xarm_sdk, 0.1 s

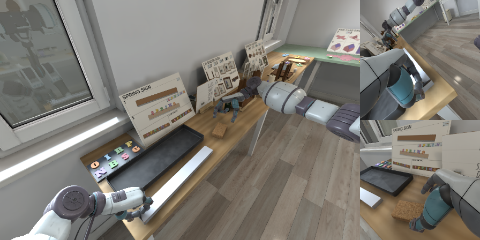R 728 -421 75, -29 60 -74, 90 44 0, 56, tips 22 6 153, 22 111 155, 9 55 93. L 560 197 24, -1 -21 -98, 4 98 -21, 0, tips 24 -48 134, 28 -65 135, 9 -56 78. Base. Camera 252 227 633, 66 -46 -60, -59 -81 -3
right.set_servo_cartesian([728.2, -420.6, 74.7, 179.8, -41.9, 116.4])
right.set_gripper_position(399)
right.move_thumb(21.7, 6.2, 153.3)
right.move_index(21.6, 110.5, 154.8)
right.move_middle(8.7, 54.5, 93.3)
left.set_servo_cartesian([560.2, 197.3, 24.0, -168.1, 0.1, 177.4])
left.set_gripper_position(0)
left.move_thumb(23.9, -47.6, 133.6)
left.move_index(27.8, -64.8, 135.2)
left.move_middle(8.8, -55.5, 78.4)
base.move(0.0, 0.0, 0.0)

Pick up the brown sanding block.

right.set_servo_cartesian([728.1, -420.5, 74.6, 179.8, -41.9, 116.4])
right.set_gripper_position(401)
right.move_index(21.5, 110.6, 154.8)
right.move_middle(8.7, 54.5, 93.2)
left.set_servo_cartesian([561.1, 194.3, 27.0, -168.1, 0.1, 177.4])
left.move_thumb(26.1, -61.1, 126.7)
left.move_index(31.0, -52.5, 127.8)
left.move_middle(8.8, -55.1, 78.9)
base.move(-0.1, 0.1, 0.0)
